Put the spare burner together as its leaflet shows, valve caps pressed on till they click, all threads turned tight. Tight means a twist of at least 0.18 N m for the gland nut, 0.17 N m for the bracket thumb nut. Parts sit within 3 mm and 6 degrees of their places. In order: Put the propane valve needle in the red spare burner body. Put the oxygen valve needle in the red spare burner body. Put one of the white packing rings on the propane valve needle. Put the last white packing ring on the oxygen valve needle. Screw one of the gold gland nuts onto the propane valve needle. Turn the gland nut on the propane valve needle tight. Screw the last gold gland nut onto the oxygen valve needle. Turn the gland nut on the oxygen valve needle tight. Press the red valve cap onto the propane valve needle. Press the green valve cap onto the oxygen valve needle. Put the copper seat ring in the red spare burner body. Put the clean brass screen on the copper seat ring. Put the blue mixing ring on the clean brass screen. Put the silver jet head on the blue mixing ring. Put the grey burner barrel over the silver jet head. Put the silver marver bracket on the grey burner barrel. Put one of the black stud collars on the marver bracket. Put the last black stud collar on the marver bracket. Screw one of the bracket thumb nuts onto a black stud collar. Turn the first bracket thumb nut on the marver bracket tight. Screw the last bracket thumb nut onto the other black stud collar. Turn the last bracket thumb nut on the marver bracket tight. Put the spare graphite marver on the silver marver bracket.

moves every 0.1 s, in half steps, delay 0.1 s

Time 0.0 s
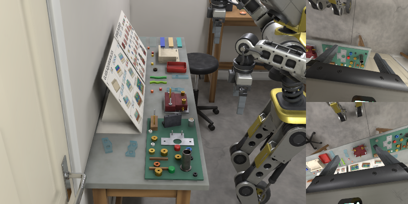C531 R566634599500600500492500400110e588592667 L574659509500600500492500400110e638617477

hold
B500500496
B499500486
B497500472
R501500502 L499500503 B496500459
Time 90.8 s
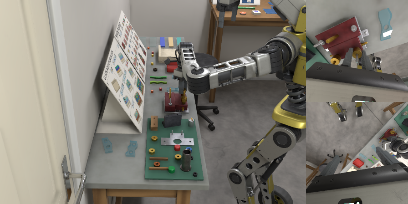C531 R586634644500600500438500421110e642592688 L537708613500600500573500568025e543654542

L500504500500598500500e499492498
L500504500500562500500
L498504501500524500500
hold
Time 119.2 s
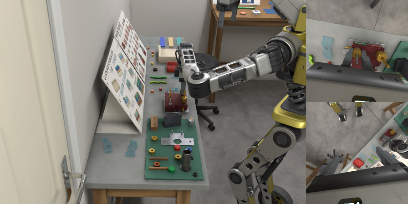C531 R586634644500600500438500421110e642592688 L537709613500600500473500404025e544659542

L498500501500606500500
L498500501500606500500
L498500501500606500500
L498500501500606500500e497488499
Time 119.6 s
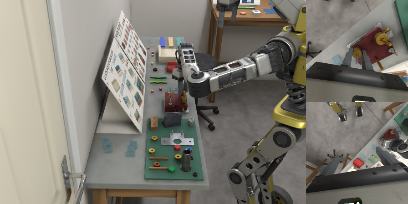C531 R586634644500600500438500421110e642592688 L537709613500600500413499451025e544658542

L498500501500606500500
L498500501500606500500
L498500501500606500500
L498500501500606500500
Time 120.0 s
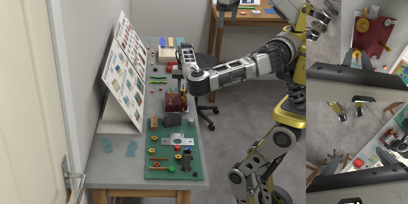C531 R586634644500600500438500421110e642592688 L537709613499600500404499527025e544657542

L500500500500606500500
L500500500500606500500
L500500500500606500500
L500500500500606500500e497488503
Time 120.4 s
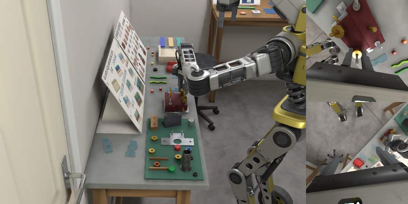C531 R586634644500600500438500421110e642592688 L537709613499600500451500587025e544656541

L500500500500606500500
L500500500500606500500
L500500500500606500500
L500500500500608500500
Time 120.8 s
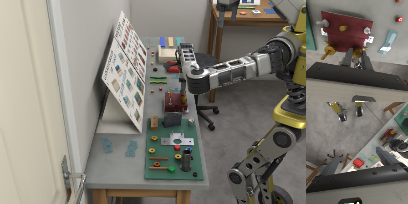C531 R586634644500600500438500421110e642592688 L537709613500600500526500596025e544655541

L500500500500608500500
L500500500500608500500
L498500501500604500500
L500500500500578500500e498490501
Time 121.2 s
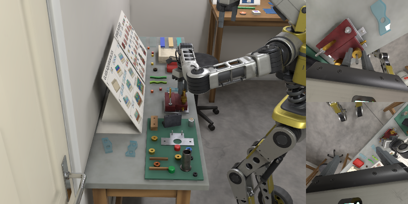C531 R586634644500600500438500421110e642592688 L537709614500600500586500551026e543654542

L500500500500546500500
L500500500500524500500
L500500500500516500500
L500500500500510500500
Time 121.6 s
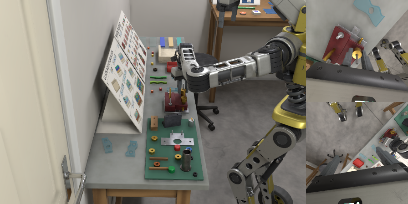C531 R586634644500600500438500421110e642592688 L537709614500600500595500531025e543653542

L500500500500508500500
hold
hold
L500500500500502500510
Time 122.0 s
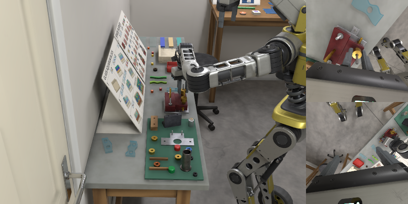C531 R586634644500600500438500421110e642592688 L537709614500600500596500529025e543653542

L500500500500502500508
hold
hold
hold
hold
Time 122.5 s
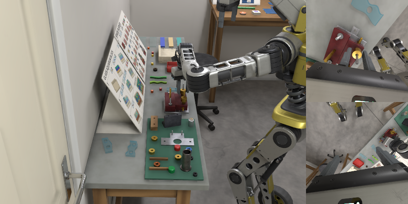C531 R586634644500600500438500421110e642592688 L537709614500600500596500528033e543653542

L500486500
L500468500
L500450500
L499440498
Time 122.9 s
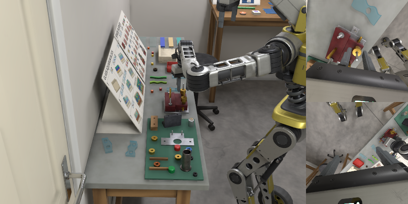C531 R586634644500600500438500421110e642592688 L537701614500600500596500528033e543651542

L499434492500492500500
L497436482500482500500
L495454455500462500500
L492478428500442500500
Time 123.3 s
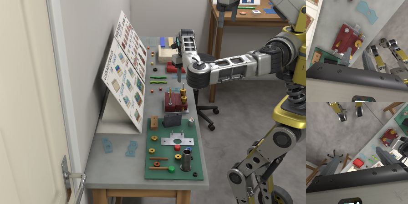C531 R586634644500600500438500421110e642592688 L536690609500600500591500542033e544647538

L488502408500426500500
L487518398499418498500
L488526395499414498500
L488526395500414500500
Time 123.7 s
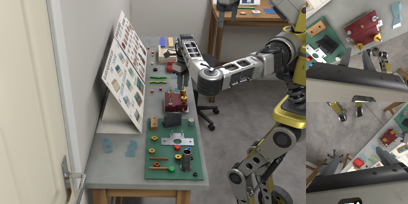C531 R586634644500600500438500421110e642592688 L534693588500600500552500586033e554645519

L487526394500416500500
L487526394500416500500
L488526395499414498500
L488526395497414499500
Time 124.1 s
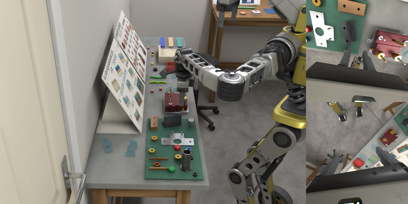C531 R586634644500600500438500421110e642592688 L531698565500600501490499600033e569640503

L485526394498416501500e561484459
L485526394500416500500
L488526395500414500500
L488526395498416501500
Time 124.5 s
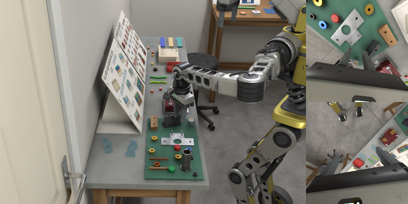C531 R586634644500600500438500421110e642592688 L528705539500600500427500568033e582636496

L488524402498422501500
L489522410500432500500
L493524432500454500500
L494524455500474500500
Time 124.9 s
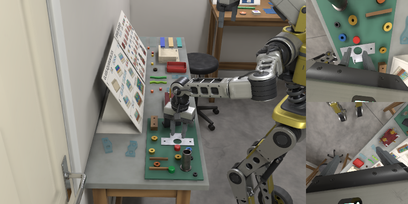C531 R586634644500600500438500421110e642592688 L526709523500600500406500534033e588633493

L496518478
L499512492498498501500
L502508499
hold
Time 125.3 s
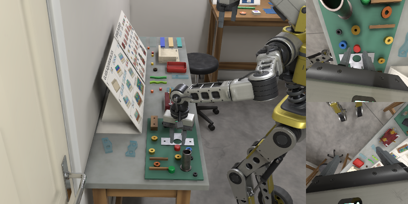C531 R586634644500600500438500421110e642592688 L526712520500600500404500529033e588633494

hold
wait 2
L500514500
L500530500
L500534500
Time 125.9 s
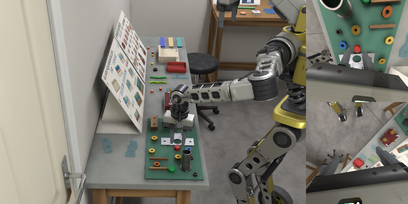C531 R586634644500600500438500421110e642592688 L526714521500600500404500529033e587633494

L500528500
L500516500
L499506498
hold
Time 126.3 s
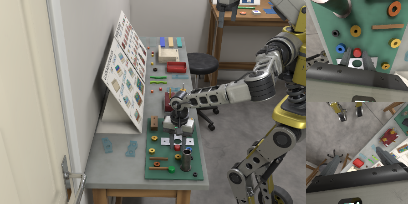C531 R586634644500600500438500421110e642592688 L526719521500600500404500529033e586634494

L500500500500500500466
hold
hold
hold
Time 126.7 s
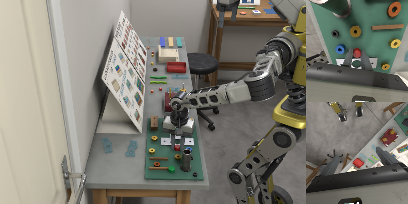C531 R586634644500600500438500421110e642592688 L526719520500600500404500529022e586634494

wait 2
L501486502
L500472506e509502496
L504456526e509502496
L507448551e502502499
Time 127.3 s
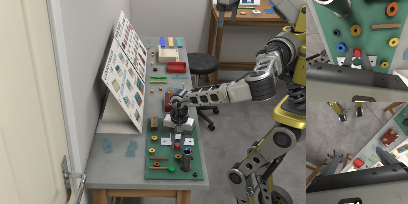C531 R586634644500600500438500421110e642592688 L526715522500600500404500529022e587634494

L512454577e487502505
L514464593e472508511
L515468599502500499500e466512513
L515470599e458520518
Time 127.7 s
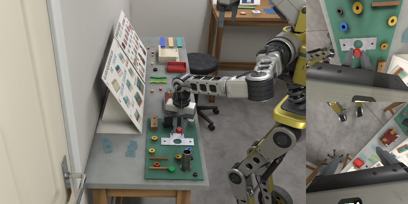C531 R586634644500600500438500421110e642592688 L528706539500600500404500529022e583635496

L515470599
L513470600
L515470599
L516470599
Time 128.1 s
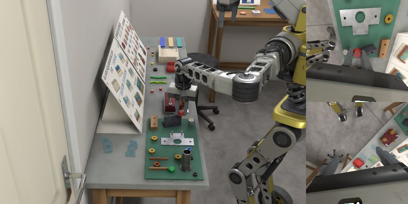C531 R586634644500600500438500421110e642592688 L531699560500600500404500529022e571639502

L516470599
L515470599
L512472594
L513474583
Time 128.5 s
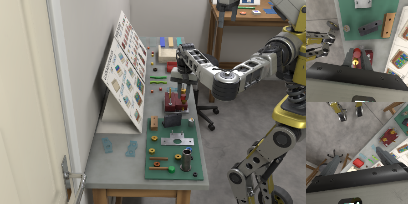C531 R586634644500600500438500421110e642592688 L535693581500600500404500529022e557644515

L510480565
L506486545
L504492526
L501496515
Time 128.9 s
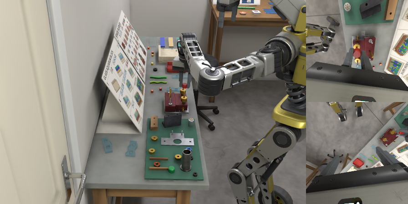C531 R586634644500600500438500421110e642592688 L536689594500600500404500529022e550645524

L500498506
hold
hold
hold
hold
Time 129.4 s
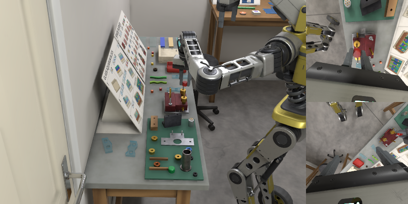C531 R586634644500600500438500421110e642592688 L537688595500600500404500529022e550645525

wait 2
L501514502
L501528502
L503536501
L502534499
